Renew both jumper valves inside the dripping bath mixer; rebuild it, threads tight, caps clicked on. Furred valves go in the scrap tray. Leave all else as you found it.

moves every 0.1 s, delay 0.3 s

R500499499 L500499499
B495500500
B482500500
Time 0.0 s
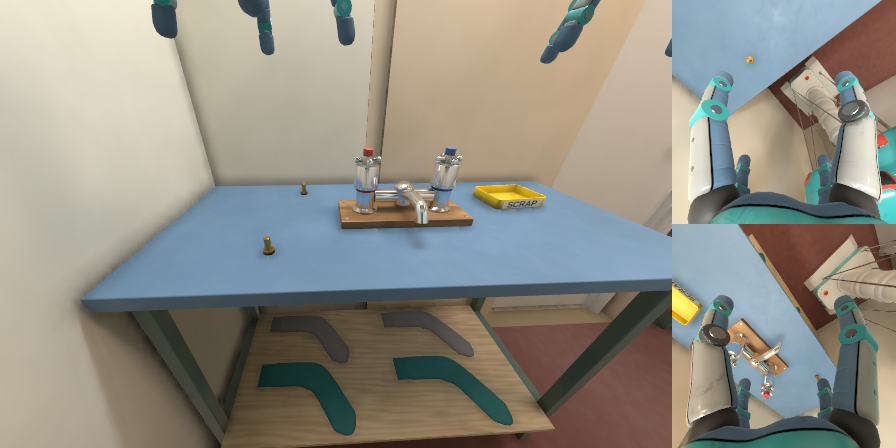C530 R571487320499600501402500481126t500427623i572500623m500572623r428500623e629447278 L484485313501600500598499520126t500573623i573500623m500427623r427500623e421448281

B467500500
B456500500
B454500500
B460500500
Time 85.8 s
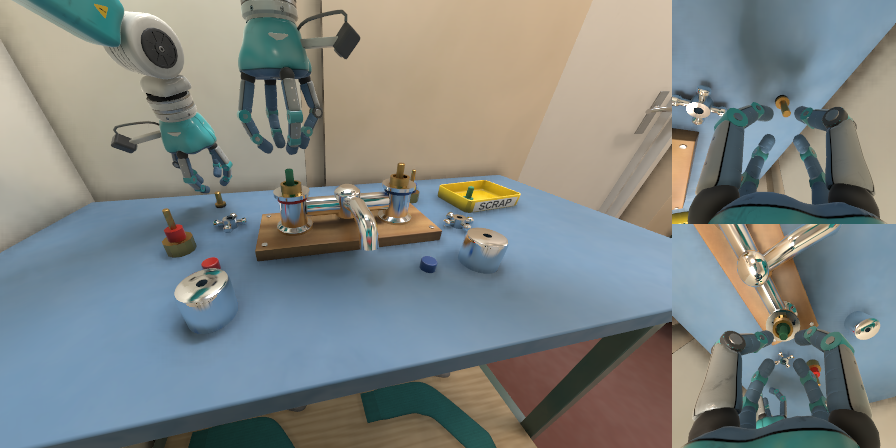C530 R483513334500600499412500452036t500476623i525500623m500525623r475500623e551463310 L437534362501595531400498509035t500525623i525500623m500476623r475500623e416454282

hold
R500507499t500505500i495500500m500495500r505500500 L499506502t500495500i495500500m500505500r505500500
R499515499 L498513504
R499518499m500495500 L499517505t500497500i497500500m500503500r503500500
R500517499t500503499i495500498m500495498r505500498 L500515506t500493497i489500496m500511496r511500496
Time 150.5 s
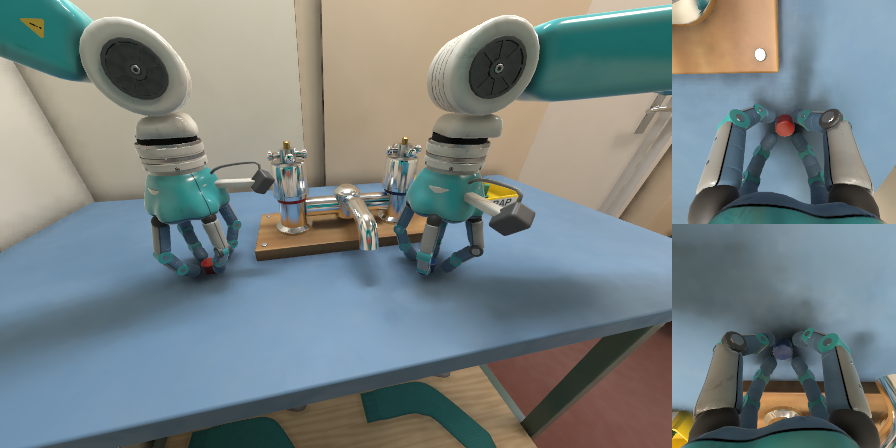C530 R533548313500600500418500557030t500478623i521500623m500521623r480500623e603486303 L456548314499600500582500443027t500520623i521500623m500479623r479500623e401463279

Rt500504501i495500500m500495500r505500500 Lt500495500i495500500m500506500r505500500
Ri499500500m500495500r500500499 Lt500500499i495500500m500501500r500500499
Rt500500499i497500499m500498499r503500499 Lt500496498i496500498m500505497r505500498
R501498499t500504497i490500495m500491495r510500495 L500498499t500491495i490500494m500512493r512500494
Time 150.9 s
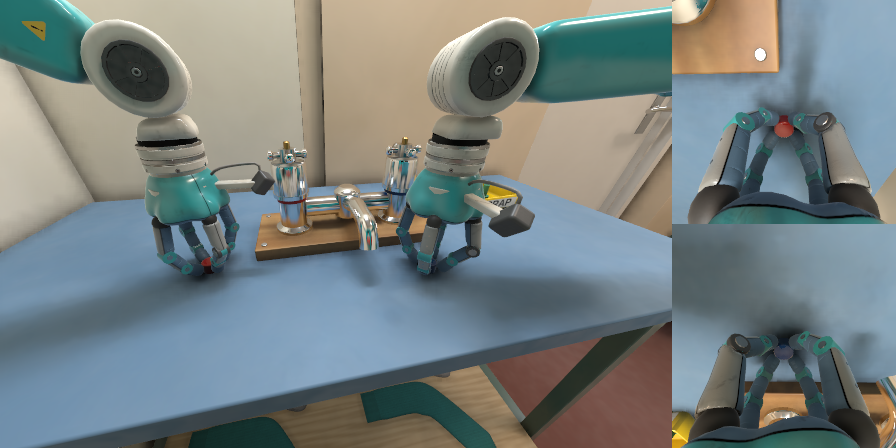C530 R533548313500600500418500557021t500482623i517500624m500516623r484500624e603486303 L456548314500600500582500443019t500515624i516500623m500483624r483500624e401463279

R501492499t500509495i484500492m500485492r517500492 L500492499t500489495i488500493m500515492r515500493
R500483500t500512494i480500489m500482490r520500490 L501482499
R499470501 L501470500
R499461502 L502461502
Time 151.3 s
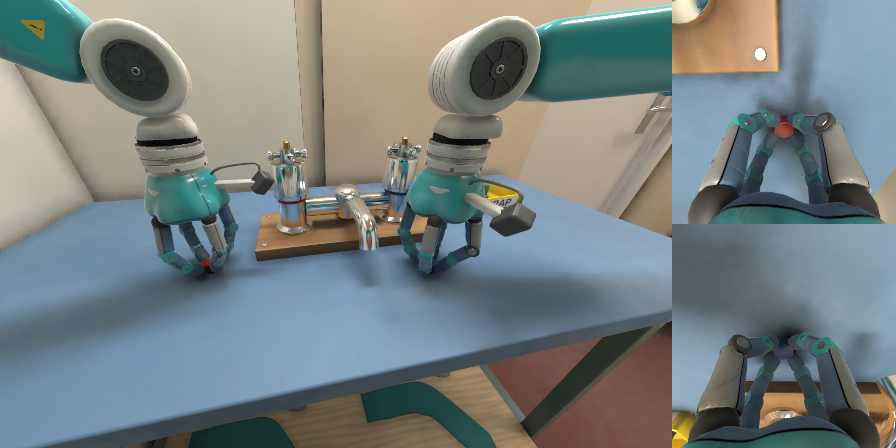C530 R533547313500600500418500557018t500483623i516500624m500514623r485500623e603486302 L456547314500600500582500443017t500515623i514500623m500484623r484500623e401463279

R499458504 L505457504
R499458508r519500489 L508456506
R498458512 L512457509500499500500
R497459515e495476503 L516459512
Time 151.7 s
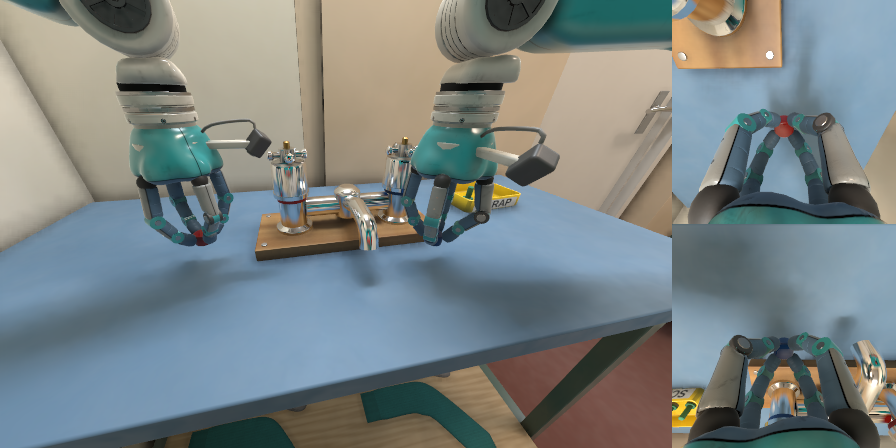C530 R533534314500600500418500557016t500485622i515500623m500514623r486500623e604480303 L457534314500600500582500443016t500514623i514500623m500484623r484500623e400457277

R496462519 L520462514
R495465523 L523465517
R495469527 L526470520
R494472531 L528473522
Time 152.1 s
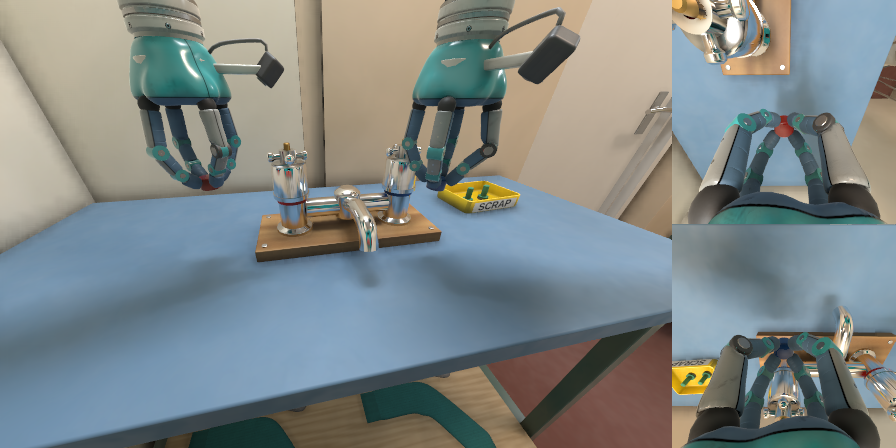C530 R532518320500600500418500557016t500485622i515500623m500514623r486500623e602471305 L463517319500600500583500444016t500514623i514500623m500484623r484500623e404450277

R493478534 L530480523
R493486534 L530487522
R495498526 L523498517
R497506515501499500500 L514506510
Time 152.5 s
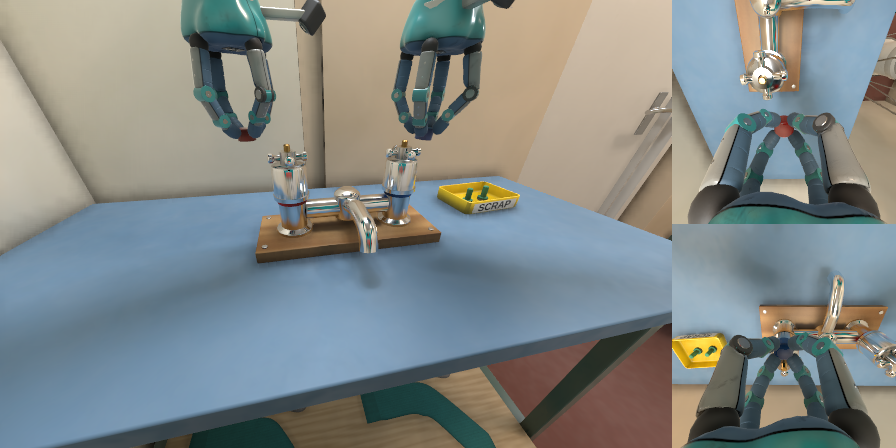C530 R529505332500600500418500557016t500485622i515500623m500514623r486500623e597465307 L474505328500600500583500444016t500514623i514500623m500484623r484500623e417446281

R498506506 L506506503
L501501500
hold
hold
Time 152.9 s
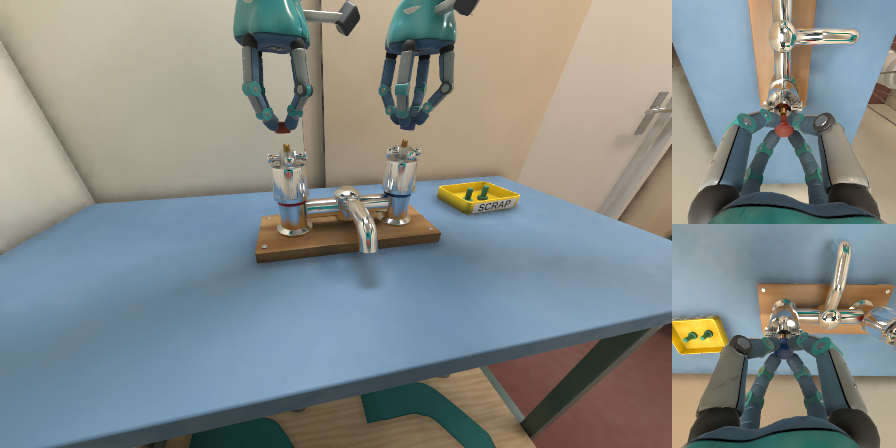C530 R527505342500600500417500556016t500485622i515500623m500514623r486500623e590464309 L483505334500600499583500444016t500514623i514500623m500484623r484500623e431449283

hold
R500502499 L501503499
R500506500 L502506499
R500507500 L501507499
R500506499 L500506499
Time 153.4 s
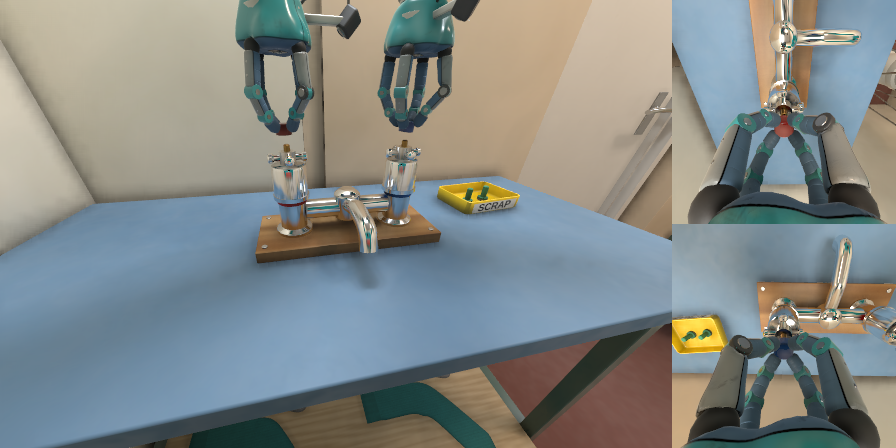C530 R527506342500600500417500556016t500485622i515500623m500514623r486500623e590465309 L483506334500600500583500444016t500514623i514500623m500484623r484500623e431449283

R500505498 L500506499m499514493
R500505499 L500505499m499514493
Lm499514493
R500504499 L500500500m499514494
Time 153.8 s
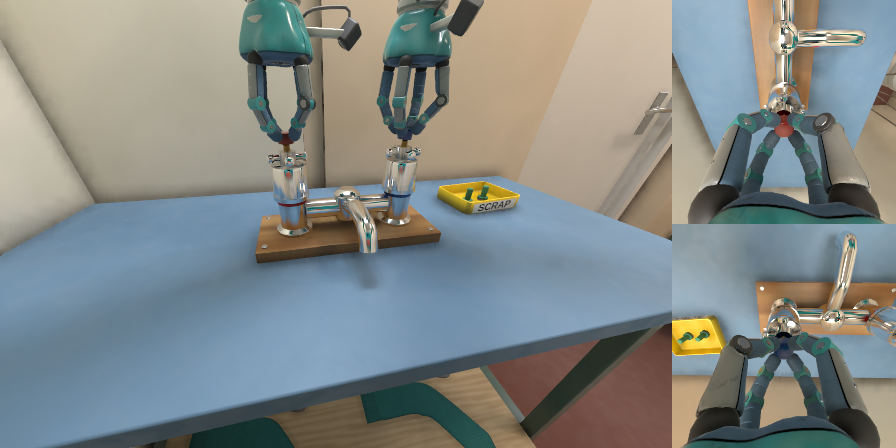C530 R527509343500600500417500556016t500485622i515500623m500514623r486500623e590466309 L483509334500600500583500444016t500514623i514500623m500484623r484500623e431451284

Lm499514494
Lm499514494
R500502499 Lm499514493
R500495499 Lm499514493
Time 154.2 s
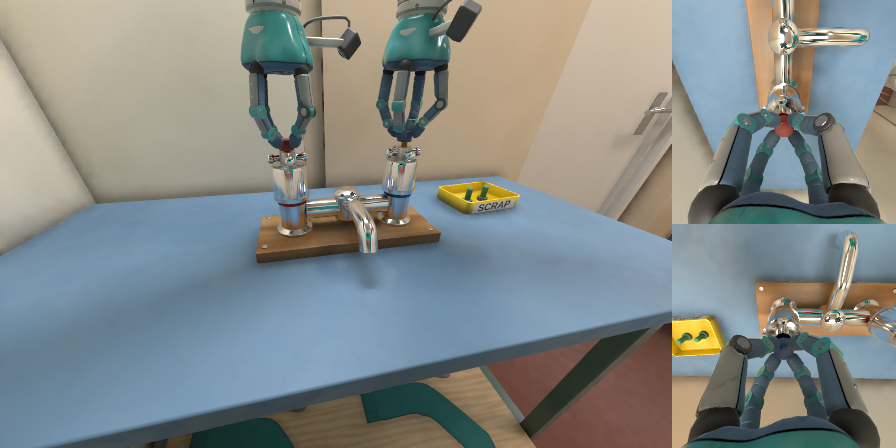C530 R527509343500600500417500556016t500485622i515500623m500514623r486500623e590467309 L483511334500600500583500444016t500514623i514500623m500484623r484500623e432452284

R500491499 Lm499514493
R499493499 Lm499514493
R498497499 Lm498514493
Lm498514493
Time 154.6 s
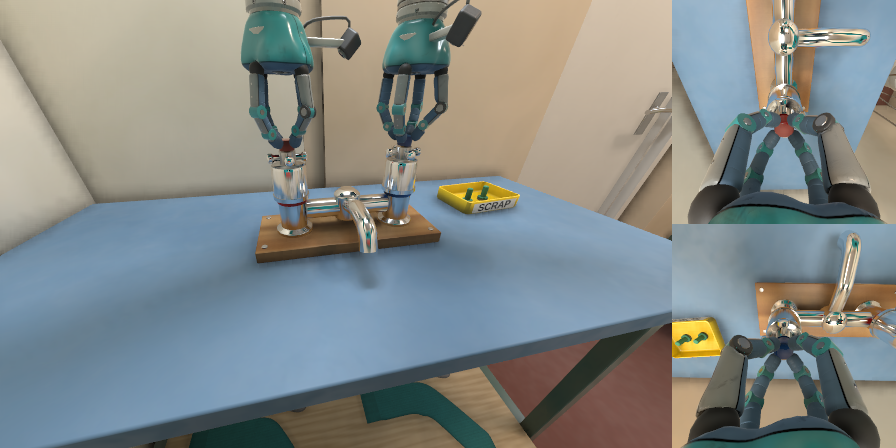C530 R527510342500600500417500556015t500485622i515500623m500514623r486500623e590467309 L483511334500600500583500444016t500514623i514500623m500484623r484500623e432452284

R499500498 Lm498514493
R500502498 Lm498514493
R500503499 Lm498514493
R500504499 Lm498514493
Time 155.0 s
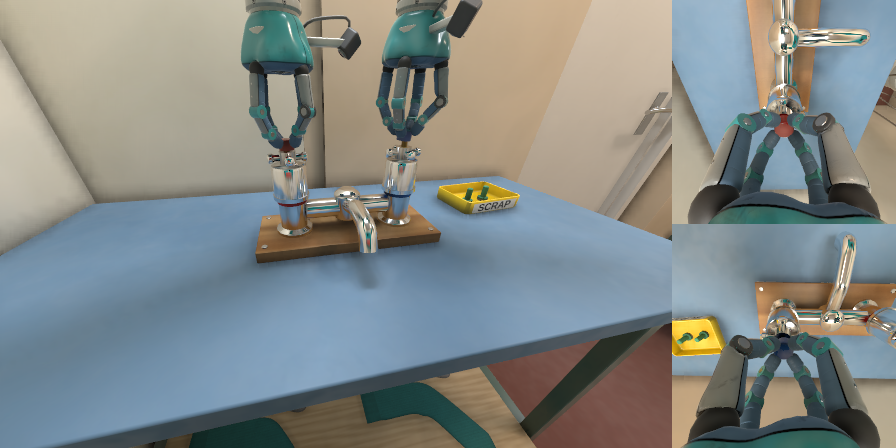C530 R527509342500600500417500556015t500485622i515500623m500514623r486500623e590466309 L483511334500600500583500444016t500514623i514500623m500484623r484500623e432452284

R500505499 Lm498514493
Lm498514493
Lm498514493
Lm498514493
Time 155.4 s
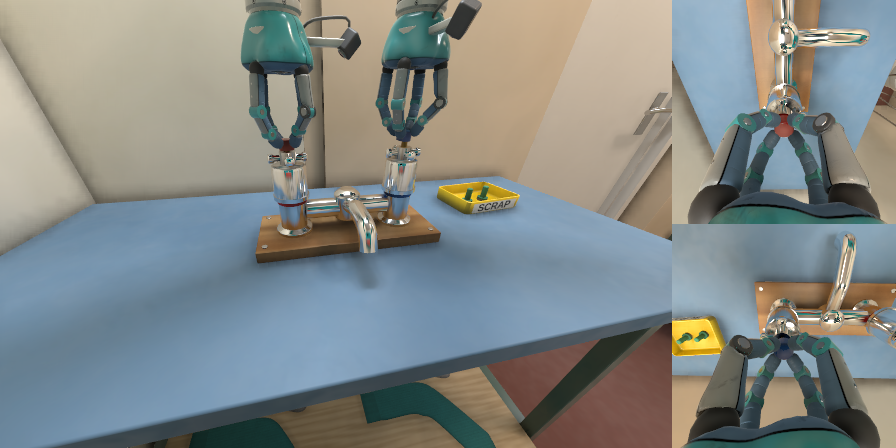C530 R527509342500600500417500556015t500485622i515500623m500514623r486500623e590466309 L483511334500600500583500444016t500514623i514500623m500484623r484500623e432452284

Lm498514493
Lm498514493
R500500498 Lm498514493
R501496498 Lm498514493
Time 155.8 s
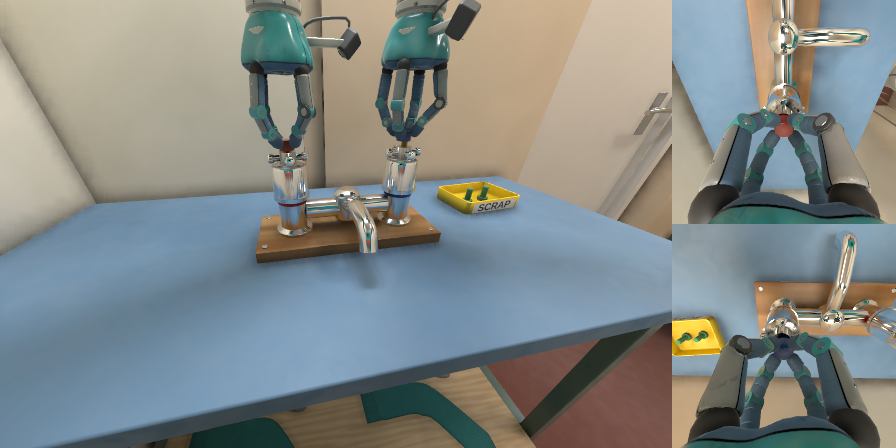C530 R527509343500600500417500556016t500485622i515500623m500514623r486500623e590467309 L483511334500600500583500444016t500514623i514500623m500484623r484500623e432452284

R502496499t500509496i480499489m501484491r519499489 Lm498514493
R503497499 Lm498514493
R503499499 Lm498514493
R502501499 Lm498514493
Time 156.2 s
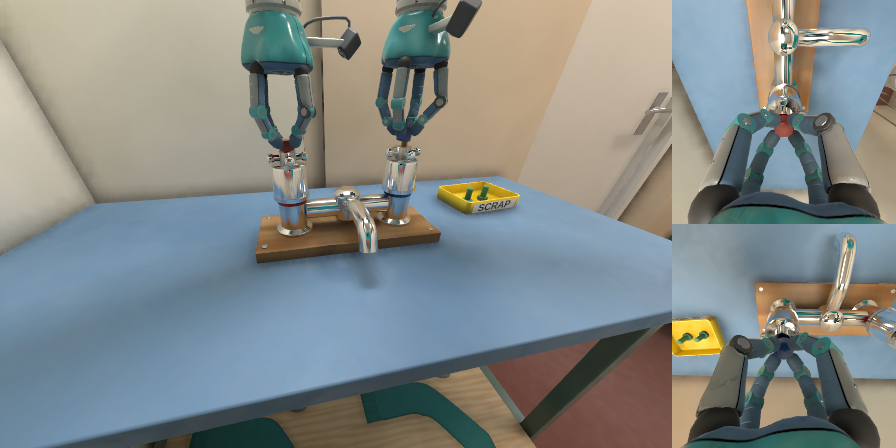C530 R527509342500600500417500556015t500485622i515500623m500514623r486500623e590466309 L483511334500600500583500444016t500514623i514500623m500484623r484500623e432452284

R500502499 Lm498514493
R500503499 Lm498514493
R500503499 Lm498514493r514500493
R501502500i485500492r515500492 Lm498514493
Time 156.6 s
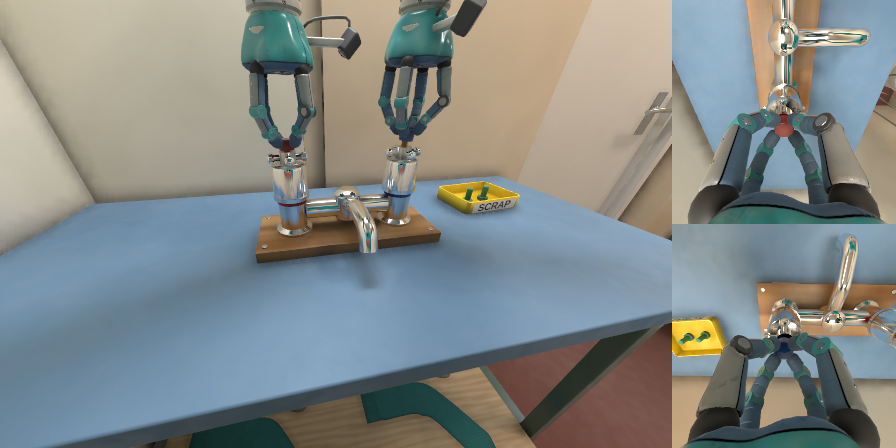C530 R528509342500600500417500556015t500485622i515500623m500514623r486500623e591466309 L483511334500600500583500444016t500514623i514500623m500484623r484500623e432452284

Rt500498501i491500495m500494497r508500496 Lm498514493
Rt500495502i493500496m500496498r506500497 Lm498514493
Lm498514493
Rt500496502i493500497 Lm498514493
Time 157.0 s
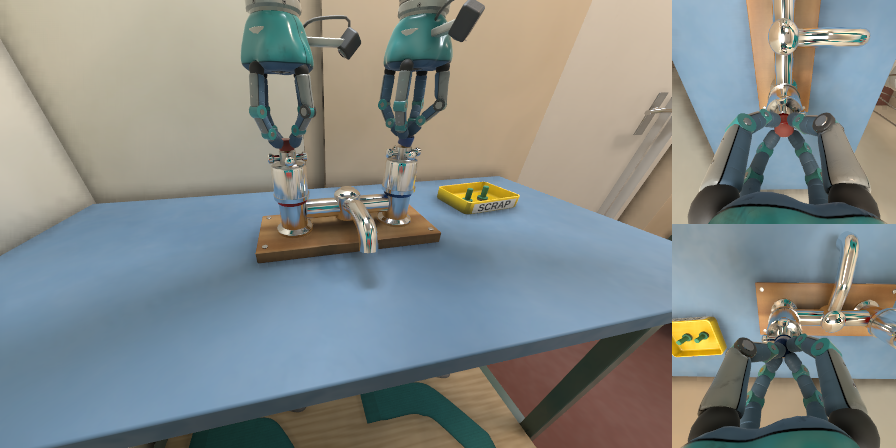C530 R527510342500600500417500556004t500493618i513500623m500510621r488500622e591467309 L483510334500600500583500444016t500514623i514500623m500484623r484500623e432452284

Lm498514493
R501499499 Lm498514493
R501496499 Lm498514493
R500496500 Lm498514493
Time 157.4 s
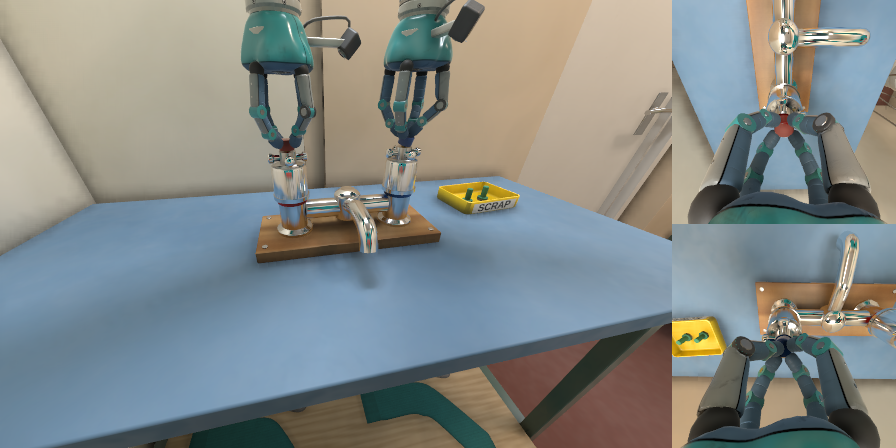C530 R528510342500600500417500556008t500490619i514500622m500511621r488500622e591467309 L483511334500600500583500444016t500514623i514500623m500484623r484500623e432452284

R499497502i493500497 Lm498514493
R499499501 Lm498514493
R500501500 Lm498514493
R501502500t500501500i494500497m500497499r503500499 Lm498514493
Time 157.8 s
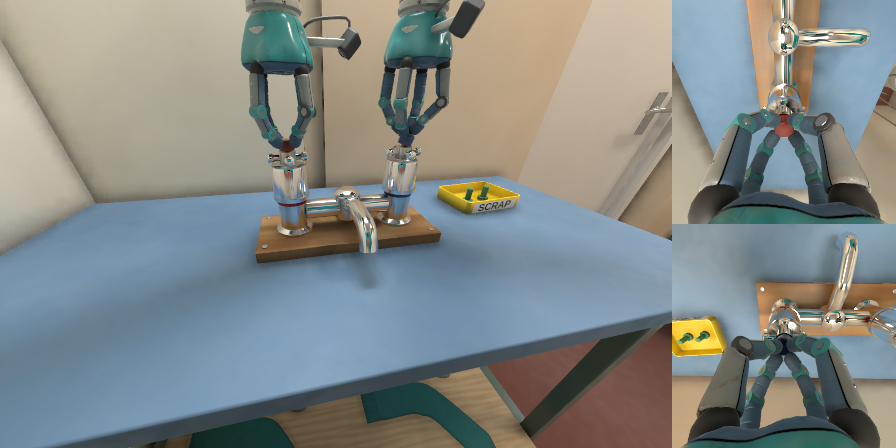C530 R527509343500600500417500556008t500488620i512500622m500509620r490500621e590466309 L483511334500600500583500444016t500514623i514500623m500484623r484500623e432452284

R501503500t500502499i493500497m500496498r505500498 Lm498514493
R501504500t500500501i496500498m500499499r502500499 Li489501495m498514493
R501505500 Lm498514493
Lm497514493r515501493
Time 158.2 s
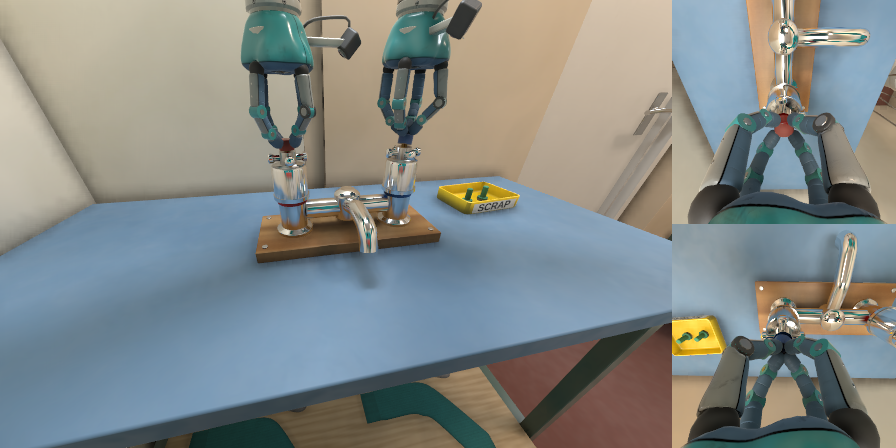C529 R527509343500600500417500556006t500488621i510500621m500508620r493500620e590467309 L483510334500600500583500444016t500514623i514500623m500484623r484500623e432452284

Rt500500499m500499500 Lm497514493
Lm498514493
Lm498514493
Lm498514493
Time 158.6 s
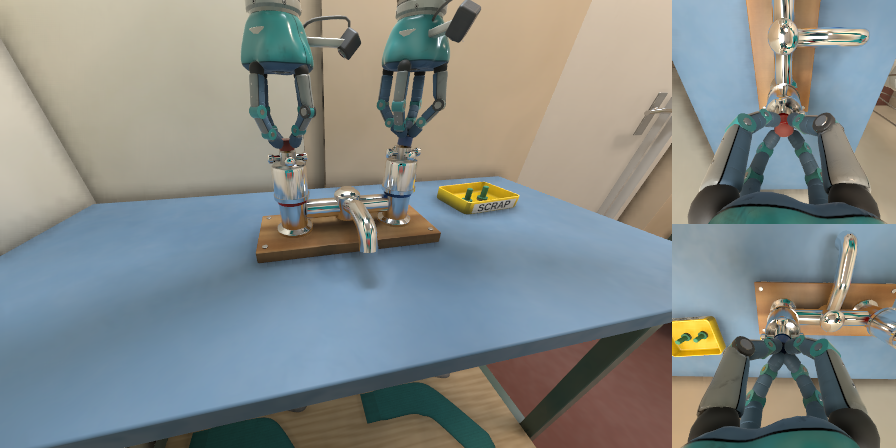C529 R527510343500600500417500556007t500488621i511500621m500508619r493500620e590467309 L483510334500600500583500444016t500514623i515500623m500484623r484500623e432452284

R502499501 Lm498514493
R502496501 Lm498514492
R503496501 Li488501494m497514492r515501492
R503497500t500501500i494500497m500497499r503500499 Li488501494m497515493r515501492
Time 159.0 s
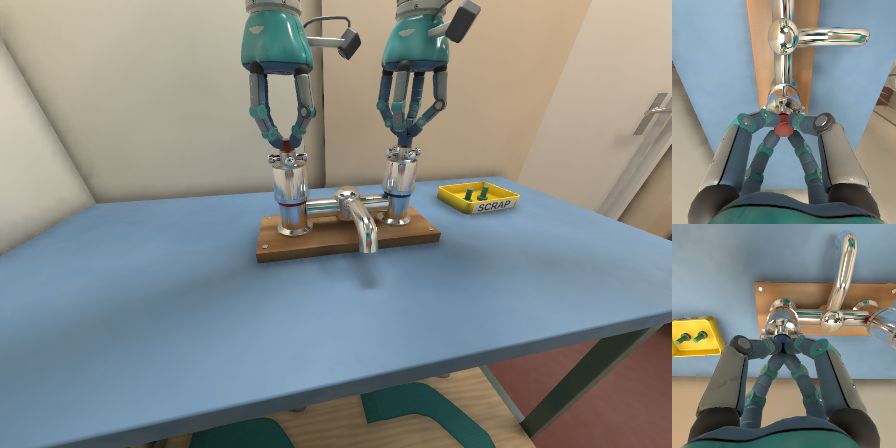C529 R527510343500600500417500556007t500487620i511500621m500508619r493500620e590467309 L483510334500600500583500444016t500514623i515500623m500484623r484500623e432452284

R502499499t500502500i492500496m500496498r504500498 Lt499489495i488501494m497515493r515501492
R502500499t500503499i491500495m500495497r505500497 Lm497515493r516501492
R502502500t500503499i490500495m500494497r506500497 Li487501493m497516492r516501492
R502503500t500503498i489500494m500493496r507500496 Lt499489494i486501493m497516492r516501491
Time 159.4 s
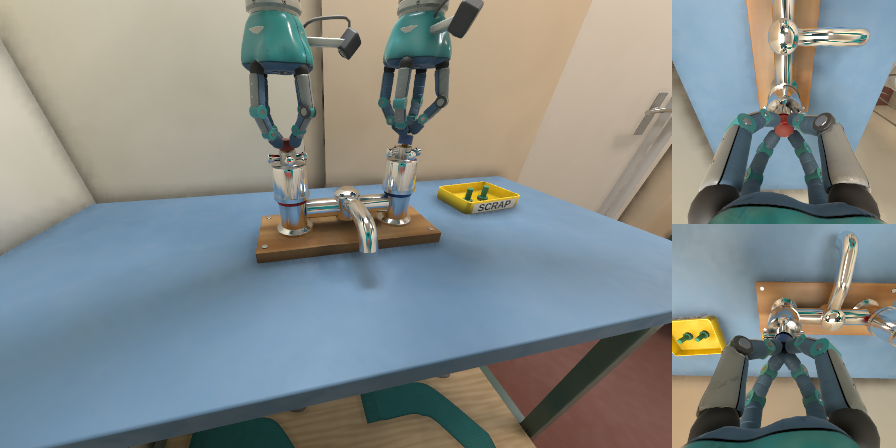C530 R527509343500600500417500556006t500488620i511500622m500508620r493500620e590467309 L483511334500600500583500444016t500514623i515500623m500484623r485500623e432452284

R502503501t500503498i488500493m500492495r508500495 Lm497517491
R502503501t500504498i487500493m500491495r509500495 Li486501493m497517491r517501491
R503503501r509500494 Lm497517491r517501491
Rm500491495 Lm497517491r516501491
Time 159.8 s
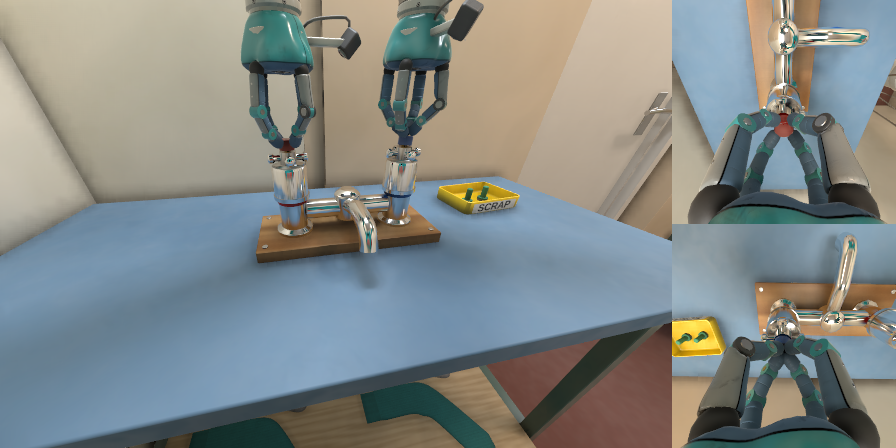C529 R527509342500600500417500556003t500490619i510500621m500507619r494500619e590467309 L483510334500600500583500444016t500514623i514500623m500484623r485500623e432452284

Lm497517491r516501491
Lm497517491r516501491
R503502502 Lm497517491r516501491
R503499502 Li486501492m497517491r516501491
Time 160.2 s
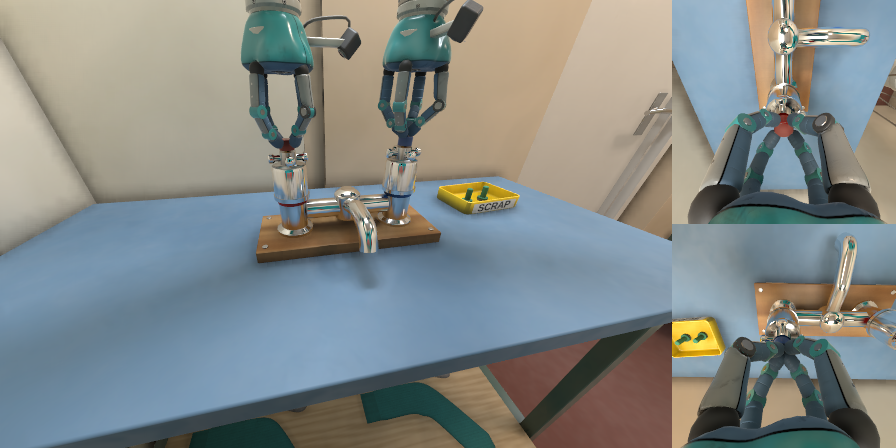C529 R527510342499600500417500556002t500491619i510500621m500507619r494500619e590467309 L483510334500600500583500444016t500514623i514500623m500484623r485500623e432452284

R503496502 Li486501492m497517491r516501491
R502496500 Li486501492m497517491r516501491
R501497499r509500495 Li486501493m497517491
R500499499 Li486501493m497517491r517501491
R500500499t500504499i489500494m500490495r510500495 Li486501493m497517491r517501491
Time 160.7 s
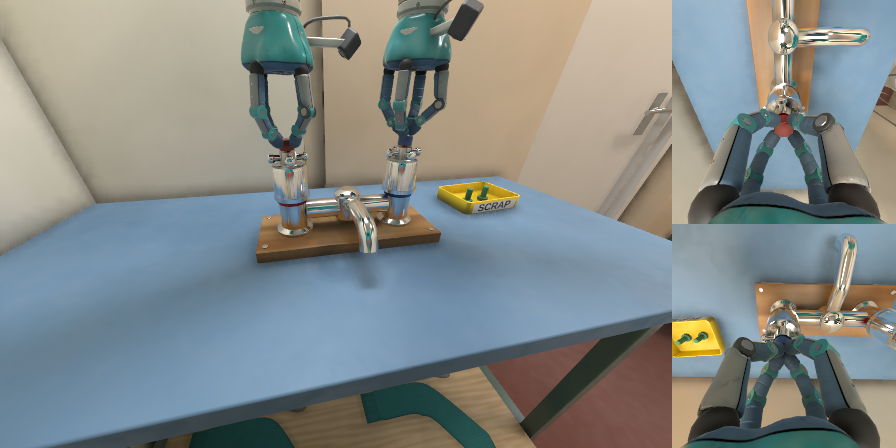C530 R527509342500600500417500556001t500492619i510500621m500507619r494500619e590467309 L483511334500600500583500444016t500514623i514500623m500485623r485500623e432452284

R500501498t500504498r510500494 Li486501493m497517491r517501491
R500502499t500497504i501500503m500502504r498500504 Li486501493m497517491r517501491
R500502499t500498504i501500503 Li486501493m497517491r517501491
R500502499t500499503i500500503m500500503r499500503 Li486501493m497517491r517501491
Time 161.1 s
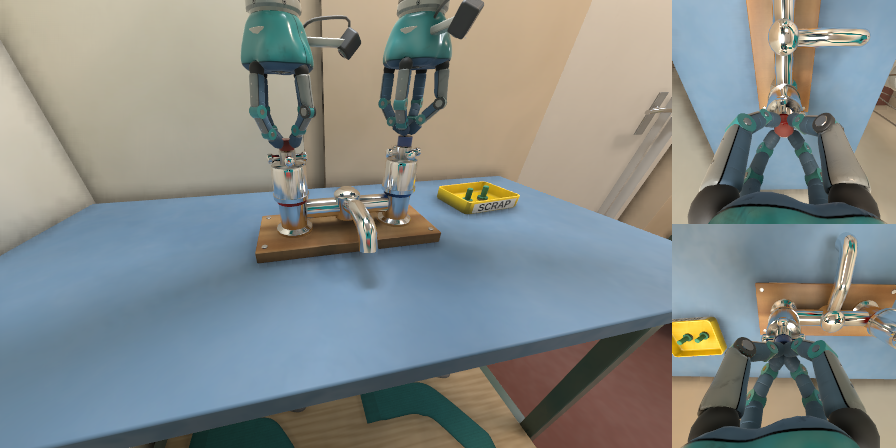C530 R527509342500600500417500556002t500492619i507500620m500507619r494500619e590467309 L483511334500600500583500444016t500514623i514500623m500485623r485500623e432452284

Rt500502501i498500501m500498501r502500501 Lm497517491r517501491
Rt500505500i496500501m500496501r503500501 Lm497517491r517501491
Rt500505500i496500500m500496500r504500500 Lm497517491r516501491
Rt500506500i496500500m500495500r504500500 Lm497517491r516501491
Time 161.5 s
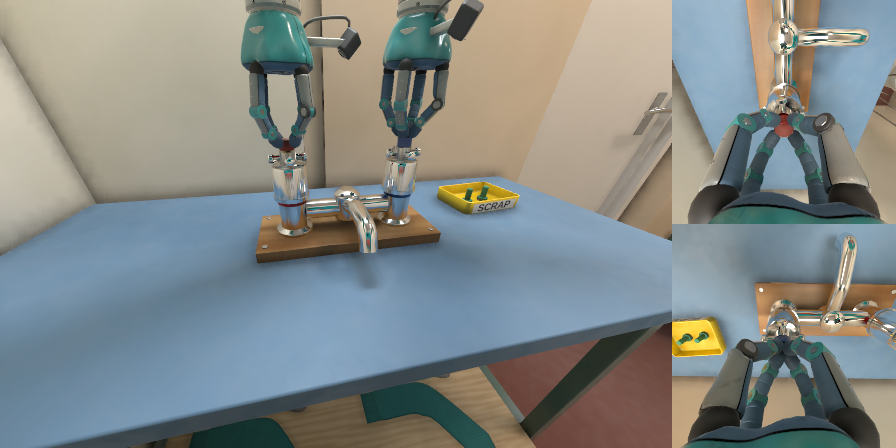C529 R527509342500600500417500556005t500490623i507500622m500508622r493500622e590467309 L483510334500600500583500444016t500514623i514500623m500485623r485500623e432452284

Rt500505497i495500497m500495497r505500497 Lm497517491r517501491
R500499500500500500500t500508495i489500494m500489494r511500494 Lm497517491r516501491
Lm497517491r516501491
Rt500508496m500488494 Lm497517491r516501491
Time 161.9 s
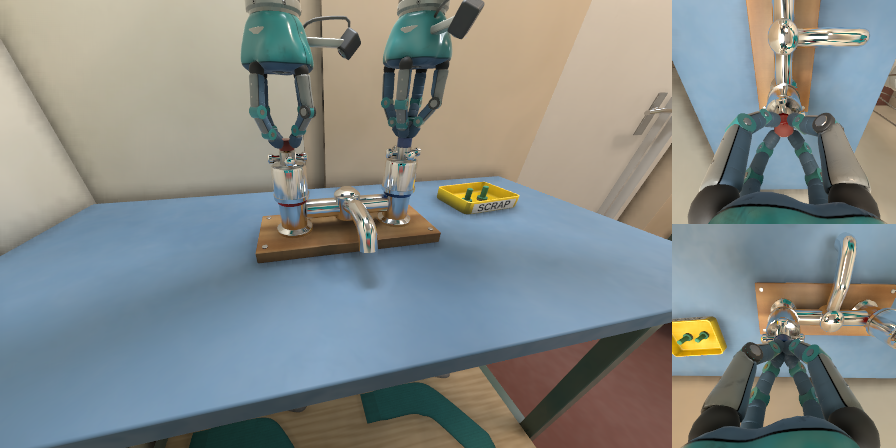C529 R527509342500600501417499556002t500491625i506500624m500507624r494500624e590467309 L483511334500600500583500444016t500514623i514500623m500485623r485500623e432452284

Rt500509495i487500493m500487493r512500493 Lm497517491r517501491
Rt500510495i486500492m500486492r514500492 Lt499489494m497517491r516501491
Rt500510494i485500491m500484491r515500491 Lt499488494i485501492m497518491r517501491
Rt500507497i491500495m500490495r509500495 L500499499t499481488i474501483m497528482r527501483
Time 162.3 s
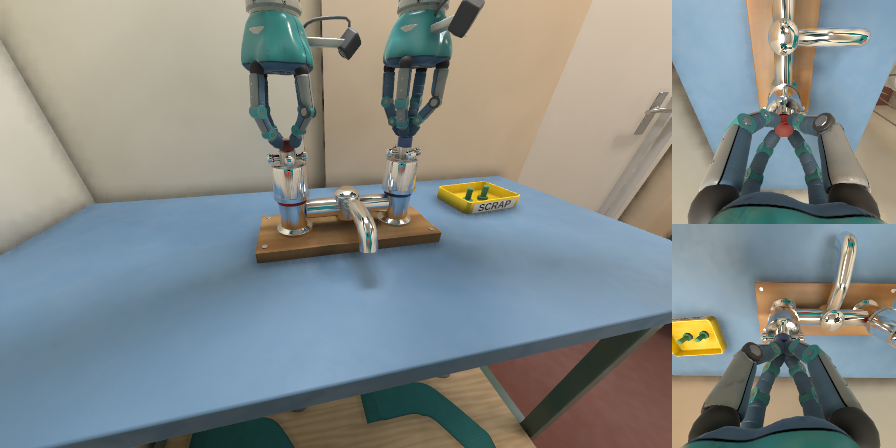C530 R527509342500600501417499556001t500492624i506500624m500507624r494500624e590467309 L483511334500600500583500444016t500514623i514500623m500485623r485500623e432452284

R500500499t500505497i493500496m500493496r507500496 L500500499t499474482i466501473m498536471r535501472
R500501499t500504497r506500496 L500502499m498536471
R500503499i493500496 L500504499t499474482i467501473m498536471r535501472
R500504499t500512493i483500489m500483489r517500489 L500506499t499472479i465501469m498538467r537501468
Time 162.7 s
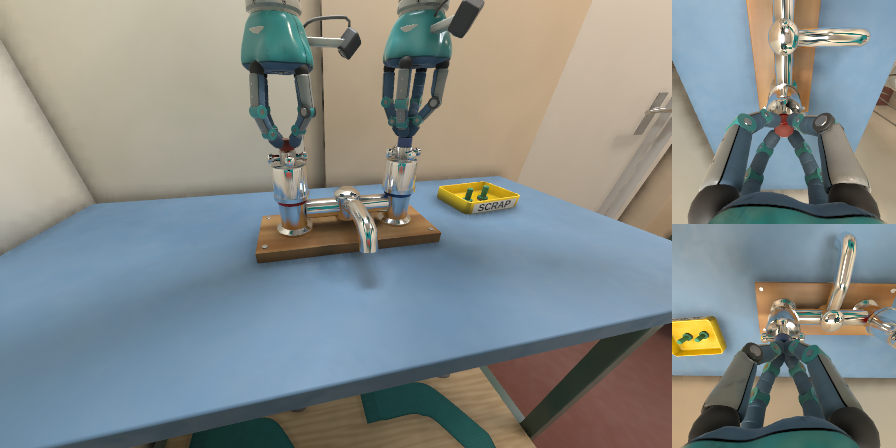C530 R527509342500600501417499556001t500492624i506500624m500507624r494500624e590467309 L483511334500600500583500444015t500514623i514500622m500485623r485500623e432452284

R500505499t500516491i478500485m500478485r522500485 L500508499t499471478i463501467m498539465r539501466
R501506499t500517490i477500484m500476484r524500484 L500509499t499471478m498539465
R501507500i476500483m500476483r524500483 L500511500t499472478m498539465
Rt500517489i475500482m500475482r525500482 Lt499472479m498539466
